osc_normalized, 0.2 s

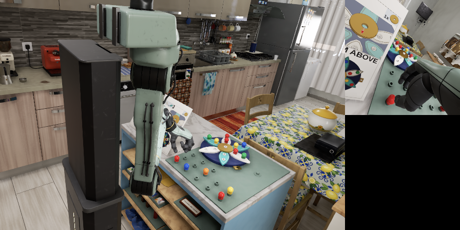R 415 212 94, 6 -2 -100, 96 -29 6, 33, tips 20 30 148, 31 82 150, 8 82 150, -13 49 80. Base. Camera -307 -632 812, 55 72 -43, 82 -56 11

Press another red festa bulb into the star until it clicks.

[-0.073, 0.021, -0.068, -0.002, 0.010, -0.027, 0.42, 0.000, 0.000, 0.000, 0.000, 0.000, 0.000, 0.000, 0.000, 0.000, 0.000, 0.000, 0.000, 0.000, 0.000, 0.000]
